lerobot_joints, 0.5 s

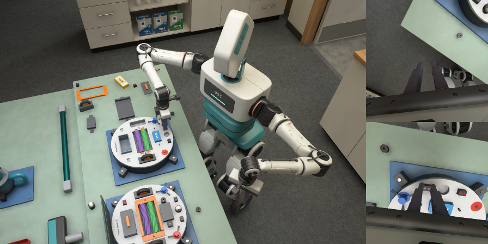R joints 98 56 -101 131 -90 84 98, 335 -203 99, 0 0 -100, 39 92 0, 21. L joints 113 78 -97 111 100 -103 52, 380 399 207, 0 0 -100, 32 -95 0, 25. Torso joints 364. Base. Camera 948 705 1440, -41 -50 -77, -77 64 -1
{"right_j1.pos": 97.7, "right_j2.pos": 55.9, "right_j3.pos": -101.1, "right_j4.pos": 131.2, "right_j5.pos": -89.9, "right_j6.pos": 83.6, "right_j7.pos": 98.0, "right_grip.pos": 16, "left_j1.pos": 112.8, "left_j2.pos": 78.4, "left_j3.pos": -97.3, "left_j4.pos": 110.6, "left_j5.pos": 99.7, "left_j6.pos": -102.5, "left_j7.pos": 51.8, "left_grip.pos": 20, "t1.pos": 363.8, "forward.pos": 0.0, "left.pos": 0.0, "turn_left.pos": 0.0}

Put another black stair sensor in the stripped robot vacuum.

{"right_j1.pos": 97.6, "right_j2.pos": 55.7, "right_j3.pos": -100.8, "right_j4.pos": 131.3, "right_j5.pos": -89.8, "right_j6.pos": 83.9, "right_j7.pos": 98.3, "right_grip.pos": 28, "left_j1.pos": 112.8, "left_j2.pos": 78.3, "left_j3.pos": -97.2, "left_j4.pos": 110.4, "left_j5.pos": 99.8, "left_j6.pos": -102.7, "left_j7.pos": 51.8, "left_grip.pos": 20, "t1.pos": 363.6, "forward.pos": 0.2, "left.pos": 0.0, "turn_left.pos": 0.0}
